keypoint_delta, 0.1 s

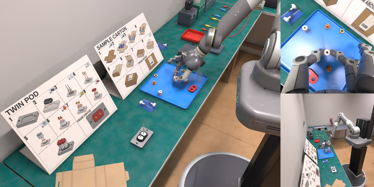R 184 828 1014, -54 84 4, -3 -7 100, 16, tips 0 -21 176, 30 103 172, 0 17 178, -30 106 171. Camera 880, -1 68 73, 100 1 0

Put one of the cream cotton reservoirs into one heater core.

R489477490502501511502503481t500505499i500497501m500492497r500495503
